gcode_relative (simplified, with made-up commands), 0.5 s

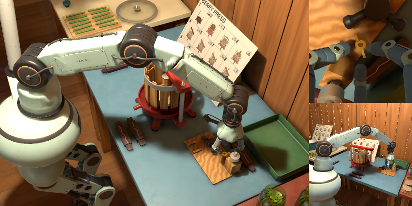R 501 -399 55, 0 -1 -100, 100 8 0, 31, tips 0 -24 147, 20 12 146, -20 12 146. Base. Camera -53 -998 1136, 28 62 -73, 91 -42 -1

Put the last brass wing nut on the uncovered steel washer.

G91 G1 X0.3 Y0.9 Z-27.4 A0.0 B0.1 C-3.1 S32.2
